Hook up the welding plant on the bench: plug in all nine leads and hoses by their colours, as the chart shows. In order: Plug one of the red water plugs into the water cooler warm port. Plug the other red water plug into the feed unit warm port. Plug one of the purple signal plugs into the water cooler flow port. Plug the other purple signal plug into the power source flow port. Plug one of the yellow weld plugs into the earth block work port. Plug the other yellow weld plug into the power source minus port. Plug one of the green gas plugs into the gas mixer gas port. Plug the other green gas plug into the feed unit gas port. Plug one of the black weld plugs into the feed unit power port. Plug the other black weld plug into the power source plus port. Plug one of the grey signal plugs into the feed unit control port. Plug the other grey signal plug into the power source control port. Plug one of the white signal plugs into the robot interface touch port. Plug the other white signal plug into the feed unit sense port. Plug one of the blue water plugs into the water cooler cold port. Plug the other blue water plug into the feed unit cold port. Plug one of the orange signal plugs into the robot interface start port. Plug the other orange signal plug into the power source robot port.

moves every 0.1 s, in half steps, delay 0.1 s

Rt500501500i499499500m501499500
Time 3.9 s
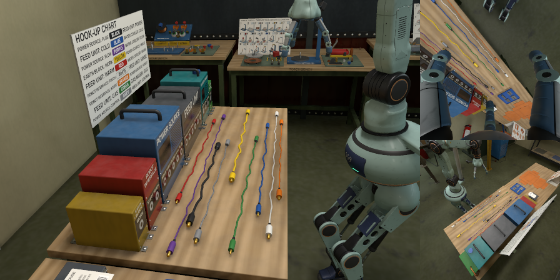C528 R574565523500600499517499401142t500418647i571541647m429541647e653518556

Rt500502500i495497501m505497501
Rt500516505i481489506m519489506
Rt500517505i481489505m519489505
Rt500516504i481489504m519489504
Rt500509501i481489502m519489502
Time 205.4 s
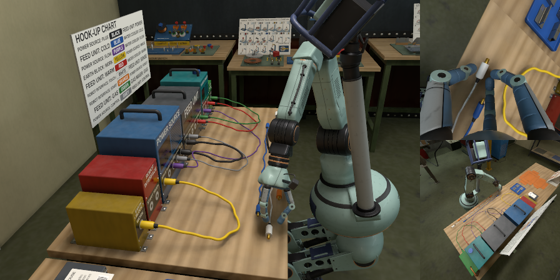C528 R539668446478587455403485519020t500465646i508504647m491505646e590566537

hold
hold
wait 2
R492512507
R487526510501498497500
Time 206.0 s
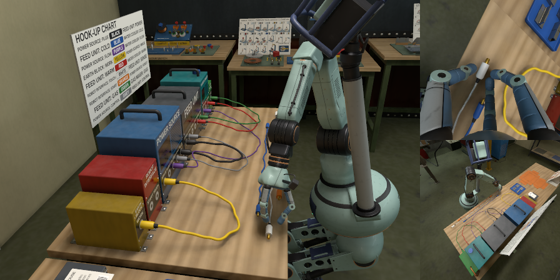C528 R539669446478586455403485519020t500465646i508504647m491505646e590566537

R491534508
R495536503
R498528501
R500520500
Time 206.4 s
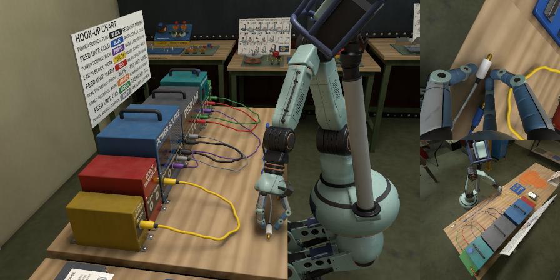C528 R537676448479587455403486518020t500465646i508504647m491505646e587567534

R501512502
hold
R498504501500500500500t500499501
hold
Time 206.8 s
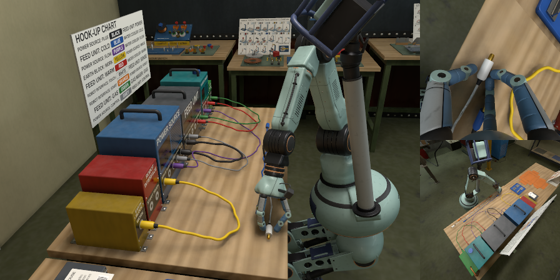C528 R538677448480587455403487518020t500465646i508504647m491505646e586568533

Rt500498502
R500504500t500504500i495498499m504498500
Rt500505500
R498502501t500506500i496498500m504498500
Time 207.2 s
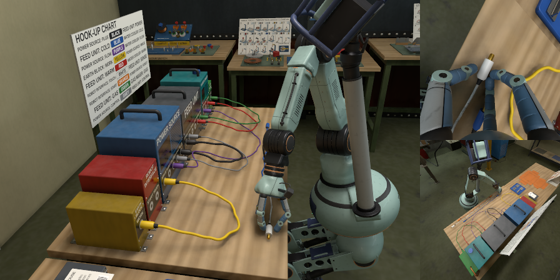C528 R538677448480587454403487518017t500466647i507504647m492504647e586568533

Rt500505500m504498500
Rt500505500
R500502500t500505498i491496495m508496495
Rt500516494i478488484m521488484
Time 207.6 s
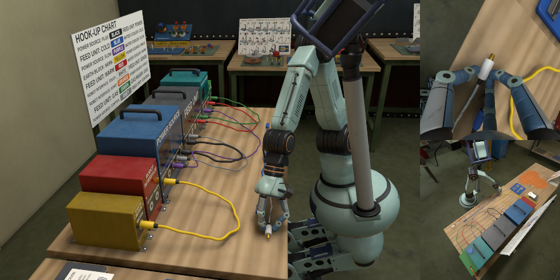C528 R538677448480587455403487518013t500471647i506503648m493503648e586568533

Rt500526487i467482469m532482470
R500498500t500526487i467482469m532482470
R500482500t500519492i474486479m526486479
R497460499500502500500
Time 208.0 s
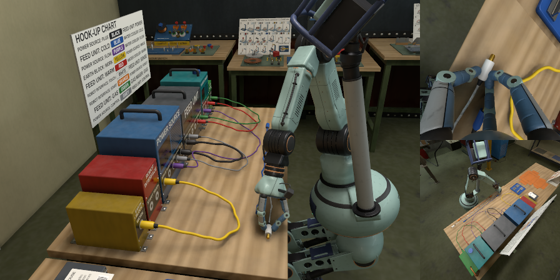C528 R538677448480587455403487518008t500474645i504501646m495502646e586568533

R489442504500508500500
R476434510500516500500
R463446515500528500500t500519492
R455460518500534500500
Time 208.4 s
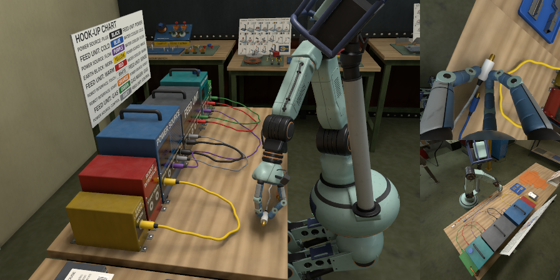C528 R532663450474587457406487531009t500473646i505501647m494502647e591566539

R453466519500536500500t500522490i471485475m529485475
R453468519501536502500t500519492i474486479m526486479
R453468519501536502500t500522490i471485475m529485475
R453470519501536502500t500524488i469483470m531483471
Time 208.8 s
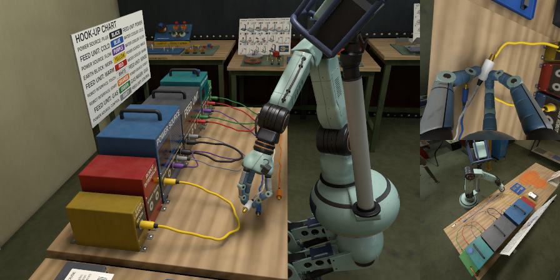C528 R522656454464587466417487555009t500474645i505501647m494502647e591566539

R453474519501536502500t500523489i469484472m530484473
R452478517501536502500t500524488i469483470m531483471
R454482516501536502500t500527486i466482466m534482467
R455486518501538502500t500524488i468483470m531483471
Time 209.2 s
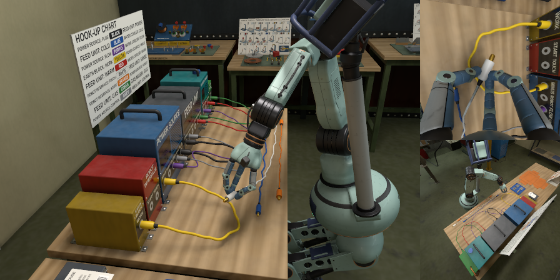C528 R511651458455587478435486575008t500474645i504502646m495502646e589567537

R453490519500538500500t500521490i471484474m529484475
R454496516500536500500t500522490i470484473m530484474
R454500516501536502500t500518493i474486479m526486479
R454504516501536502500t500521491i471484475m528485475
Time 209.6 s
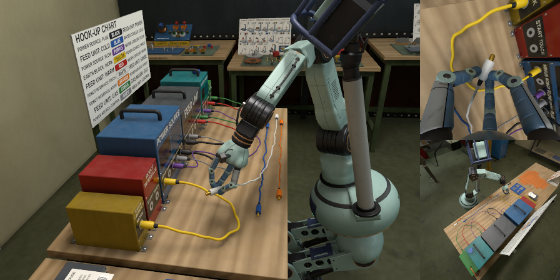C528 R500650462451587491459486590008t500474645i504502647m495502646e584569531

R453510514501536502500t500518492i474486478m526486479
R451514515501536502500
R452516517501536502500t500521490i471485474m528485475
R454516516501536502500t500519492i474486479m526486479
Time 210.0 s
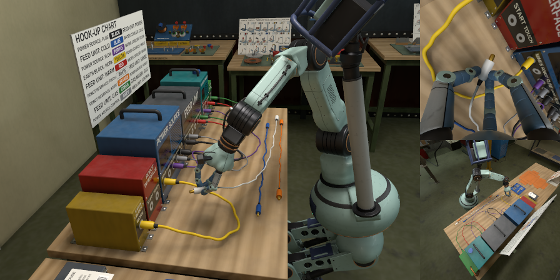C528 R491652466450587504482485597009t500474645i505501647m495502646e579572526

R454518513500536500500t500521490i471485474m528485475
R452520512500534500500t500519492i474486479m526486479
R450524513501530502500
R448530514501526502500
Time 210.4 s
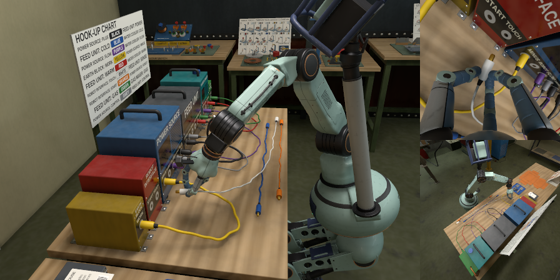C528 R479657470454587518511485598009t500474645i505501647m495502646e568579517

R457532509501516502500
R469528507
R484516505
hold
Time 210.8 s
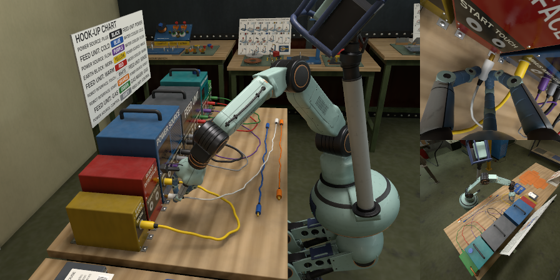C528 R472663471455586522518485597009t500474645i505501647m495502646e562584513

R500500500
hold
hold
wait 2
R487500501
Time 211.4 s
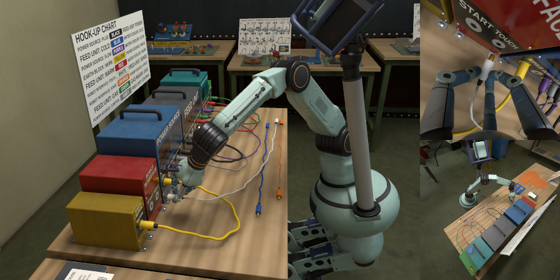C528 R472663471454586522518485597009t500474645i505501647m495502646e562584513

R474498504
R473500505
R479500503
R485500502
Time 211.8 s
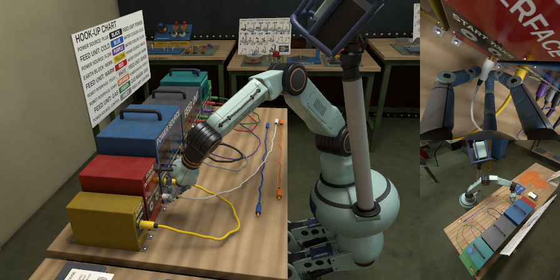C528 R467663472455586522518485597009t500474645i505501647m495502646e559587512

R489498502
R494498501
Rt500520491i473485476m527485477
Rt500523489i470484472m530484473
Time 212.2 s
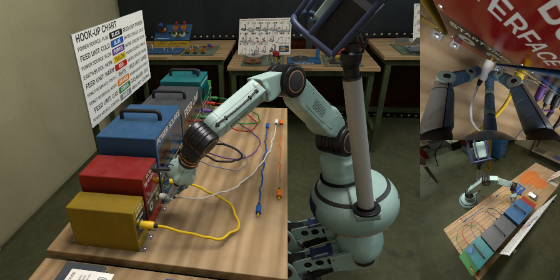C528 R465662472455586522518485597009t500474645i504502646m494502646e559588512

Rt500525487i467482468m533482469
Rt500527486i466481466m534482467
R494502501
R488502503t500526487i467481467
R483500503
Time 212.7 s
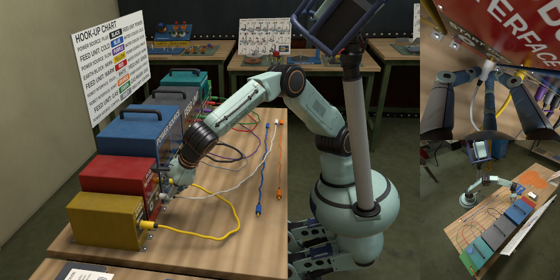C528 R465663472455586522518485597008t500474645i504502646m494502646e558588512

R481500504
R481500504
R480502505
R481502504
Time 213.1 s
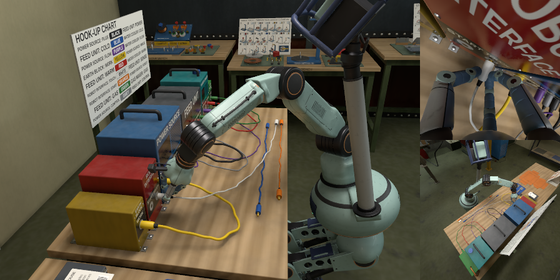C528 R463662472455587522517485597008t500474645i503502646m494502647e557589512

hold
hold
R498502501
R507502500
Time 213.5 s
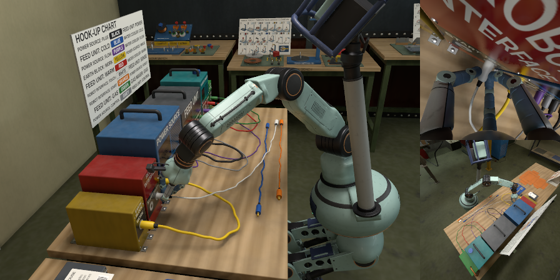C528 R462662473455587522517485597008t500475645i503502646m494502647e557590512

R509502499
Rt500524489i469483471m532483471
Rt500525488i468482469m533482469
Rt500526487i467482467m534482467
hold
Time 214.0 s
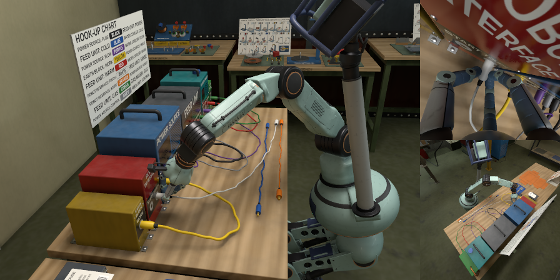C528 R463663473454586522518485597008t500474645i504502646m495502646e558589512

hold
Rt500489500i499500498m500501499
Rt500483499i505503500m497503500
hold
Rt500489500
Rt500501501
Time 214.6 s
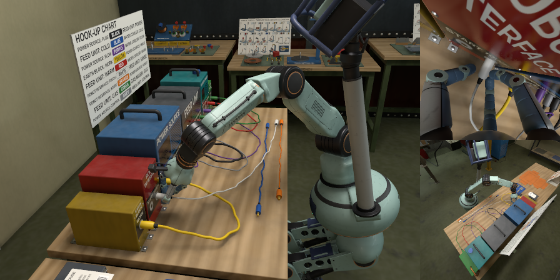C528 R464663473454586522518485597023t500459644i508504646m492505646e558589512

Rt500506502i500501500
hold
hold
hold
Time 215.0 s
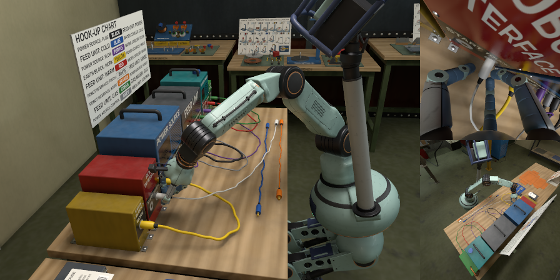C528 R463663473454586522518485597021t500463646i508505646m492505646e558589512

hold
R507480500
R518458499
R534444494
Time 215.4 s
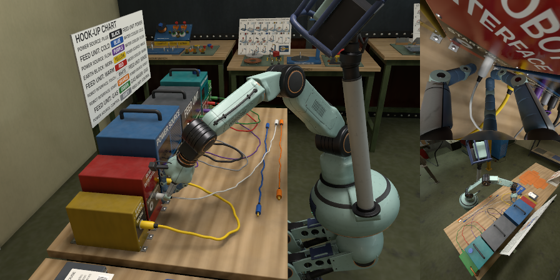C528 R465658473454586522518485597021t500464646i508505646m492505646e560587513

R543438491
R541448490
R533464492
R516482495
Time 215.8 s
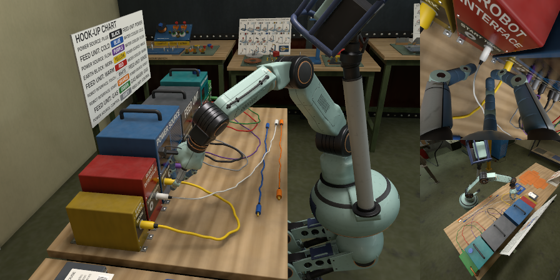C528 R474647471454586522518485597021t500464646i508505646m492505646e566581515

hold
hold
R500500500
B499500500
B490502500
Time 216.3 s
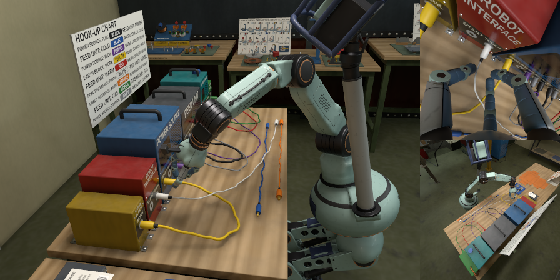C528 R474646471454586522518485597021t500464646i508505646m492505646e566581515

B476504499
B462506498
B456507498
B460507498
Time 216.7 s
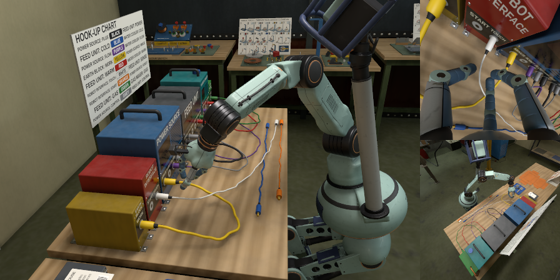C528 R486646467455586522518485597021t500464646i508505646m492505646e580581511

B471505499
hold
hold
hold
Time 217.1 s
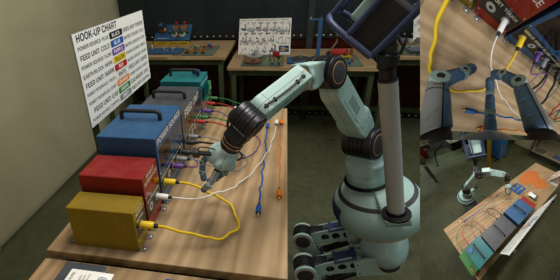C528 R496646464454586522518485597021t500464646i508505646m492505646e587581508

hold
hold
hold
hold
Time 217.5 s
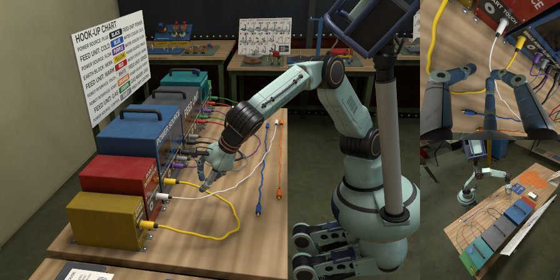C528 R495646464455586522518485597021t500464646i508505646m492505646e587581508

R510500520501496497500
R519500543500490493500
R527498565499486491500
R535498582500482488500
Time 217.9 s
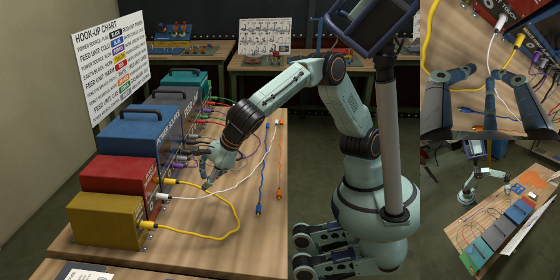C528 R497646468456587521514484598021t500464646i508505646m492505646e589578512

R543498591501478486500
R543498595501478483500
R544498597501478483500
R542498598502478485500
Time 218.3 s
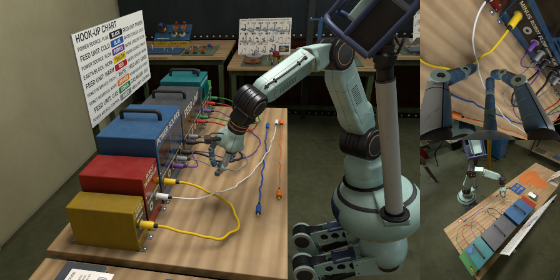C528 R505646488462591514497483599021t500464646i508505646m492505646e600570526

R543498595504478484500
R543500595504478484500
R542500594505478485500
R542500594507478484500
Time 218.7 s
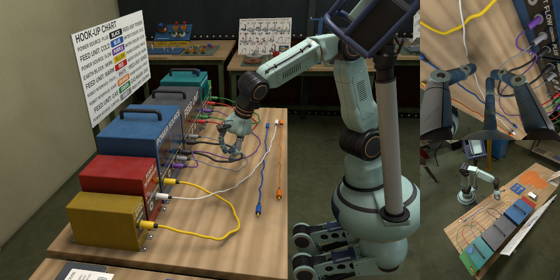C528 R515646509470595510478483596021t500464646i508505646m492505646e612566535

R542502594507478484500
R542504594507478484500
R543504595508478486500
R543506595508478486500
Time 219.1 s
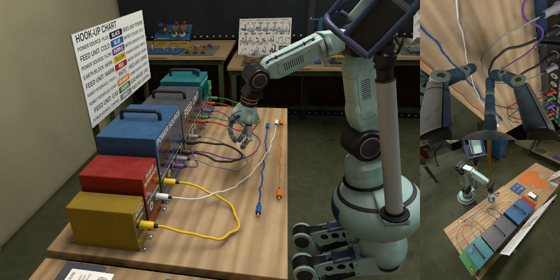C528 R524647530479597509460483590021t500464646i508505646m492505646e621564538

R545506594510478485500
R545506594510478485500
R545508594511478487500
R543510595512478488500
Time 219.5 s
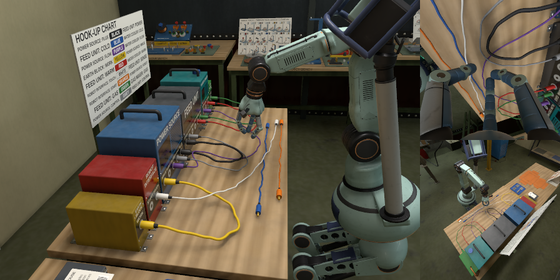C528 R536648554487598512442483579021t500464646i508505646m492505646e627563535

R542510594513478487500
R544512593512478486500
R543512591512480488500
R544514593512480488500
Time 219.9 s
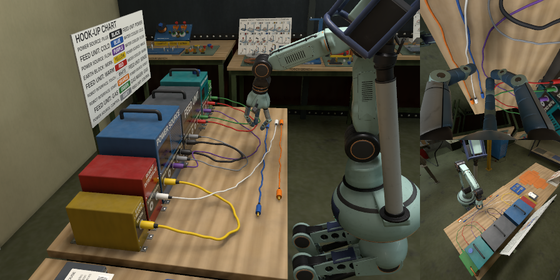C528 R544650572492598517429483568021t500464646i508505646m492505646e627563533

R544516593514478489500
R543516591514478489500
R546516592514478489500
R546516592514478489500
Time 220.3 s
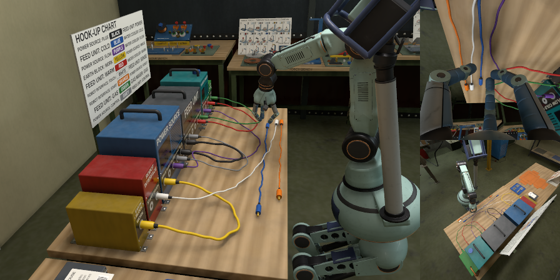C528 R555654595496597525416483552021t500464646i508505646m492505646e623563532

R547516593515478491500
R544518593516478492500
R546518592516478492500
R545518590514480492500
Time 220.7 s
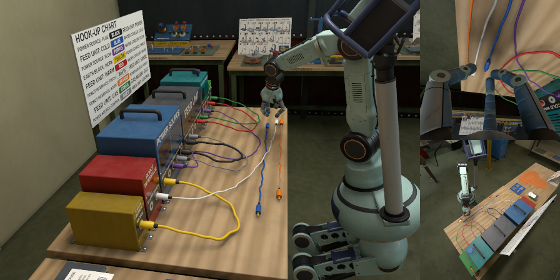C528 R565658615497594534408484536021t500464646i508505646m492505646e619564534

R541526585515482493500
R535532570513484495500
R520540542508490498500
R505542513504496500500
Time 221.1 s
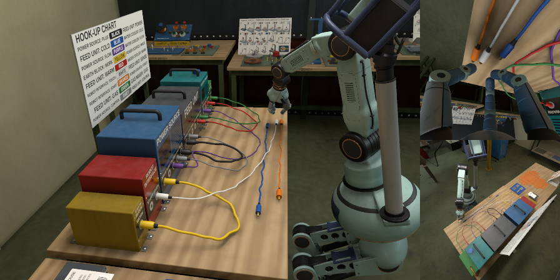C528 R573664632496591541404485522021t500464646i508505646m492505646e614566541

R499526503
hold
hold
hold
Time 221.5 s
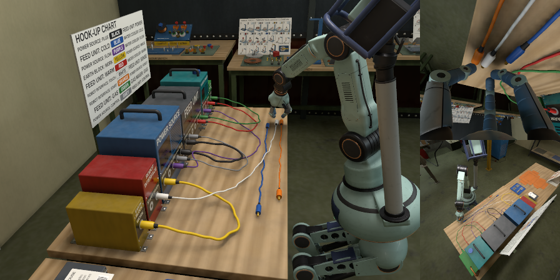C528 R574668633495590543403485521021t500464646i508505646m492505646e613566542

hold
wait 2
R496504498496500505500
R493508497492502510500
R492512495490502515500
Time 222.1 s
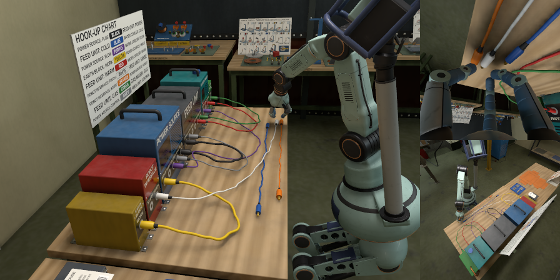C528 R573669632493591541404483522021t500464646i508505646m492505646e613566543

R492516495490502515500
R490520499495502510500
R489524502
R488526500
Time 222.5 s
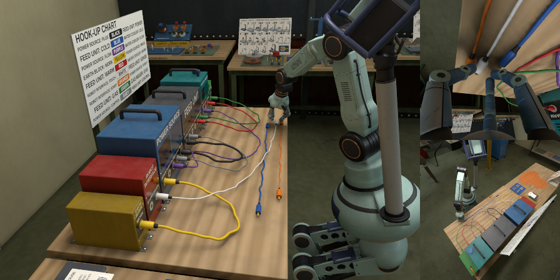C528 R571672632486592536406476524021t500464646i508505646m492505646e612566544

R488522500t500500501
R493512500
hold
hold
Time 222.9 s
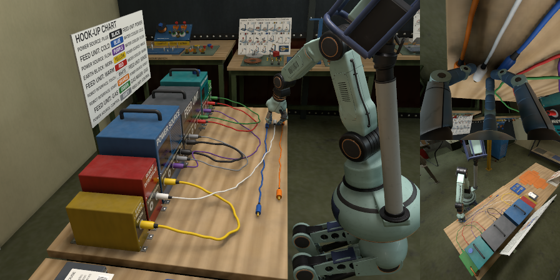C528 R569676632486592536406476524021t500464647i508505646m492505646e610567547

R500502500t500501499
hold
Rt500501498
Rt500500499
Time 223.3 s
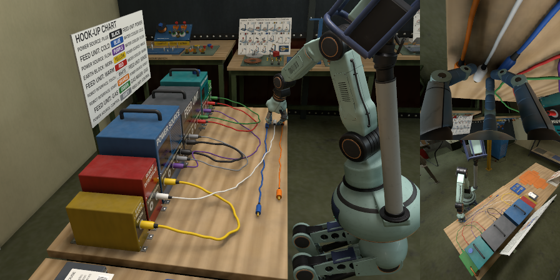C528 R569677632486592536406476524020t500465646i508505646m492505646e610567547

Rt500499500
Rt500499501
hold
hold
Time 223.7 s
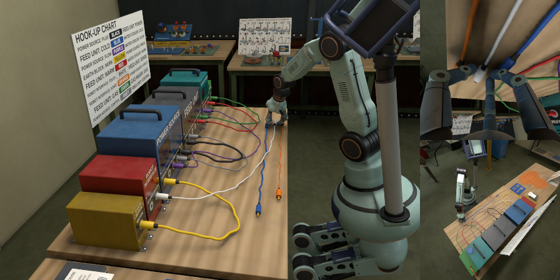C528 R569677632486592536406476524021t500465646i508505646m492505646e610567547

Rt500500501
hold
Rt500504500i496498500m504497500
Rt500505500
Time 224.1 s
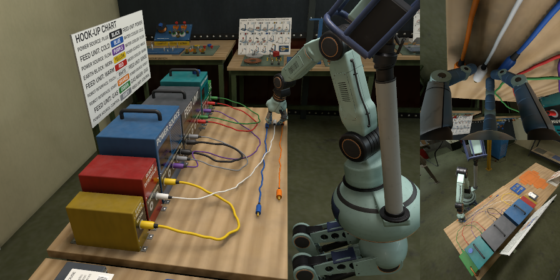C528 R569677632486592536406476524020t500465647i508505646m492505646e610567547

Rt500505500i496498500m504497500
Rt500505500i497498500
Rt500505500
Rt500505500i497499499m503499499
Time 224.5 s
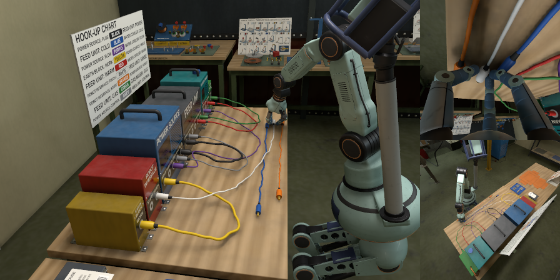C528 R569677632486592536406476524013t500471647i507503648m493503648e610567547

R500502500t500507498i488494493m512494493
Rt500518492i476487481m525487481
Rt500527485i466481467m535481467
Rt500528485i465481466m535481466
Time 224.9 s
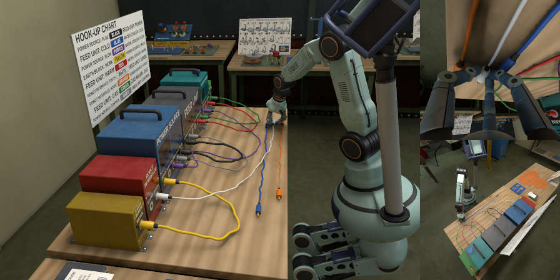C528 R569677632486592536406476524009t500474646i505502647m494502647e610567547

Ri465480466m535480466
hold
hold
R500478500
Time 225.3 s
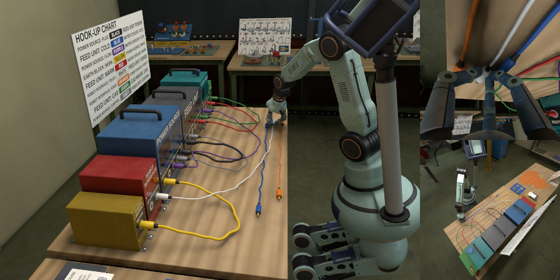C528 R569677632486592536406476524007t500476645i504502647m495502647e610567547

R497454499500498500500
R485440490500490500500
R470436481500482500500
R456448470501472497500
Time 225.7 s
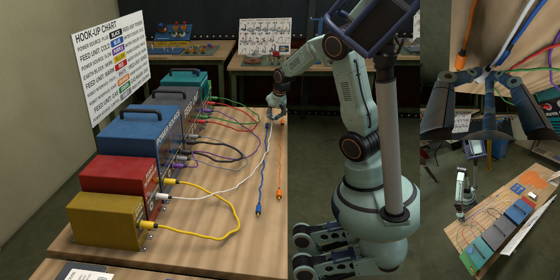C528 R567668631484592536405476521007t500476645i504502646m494502647e612566543

R447462462501466497500
R441468461501464497500m536481465
R441470461502462499500
R444472461502462499500
